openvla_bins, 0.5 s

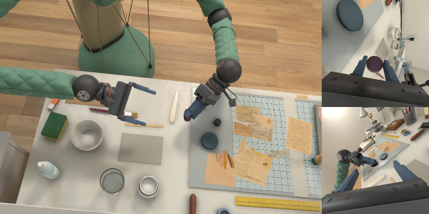R -46 3 936, 92 30 23, -31 95 0, 100. L 112 29 1026, -61 75 26, -51 -12 -85, 45. Camera 1020, 7 -41 -91

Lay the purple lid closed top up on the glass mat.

127 128 127 128 128 128 231 168 107 145 104 188 99 97
